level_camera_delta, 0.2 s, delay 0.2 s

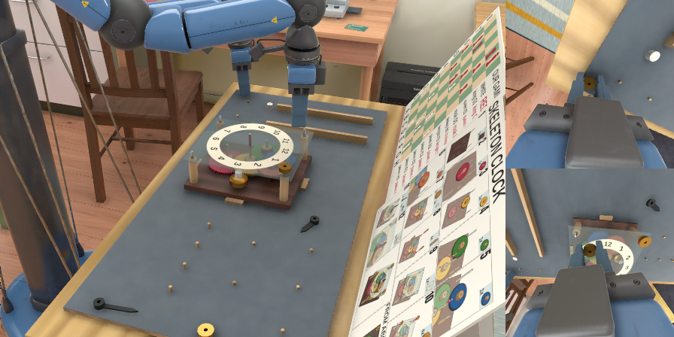R 92 543 987, -1 100 -1, -4 -1 -100, 24. L -23 662 1364, 9 100 0, 3 0 -100, 24. Base. Camera 685, 0 56 83, 100 0 0

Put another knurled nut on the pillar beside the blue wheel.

R515521527501492499476 L500500500500500500476 B500500500
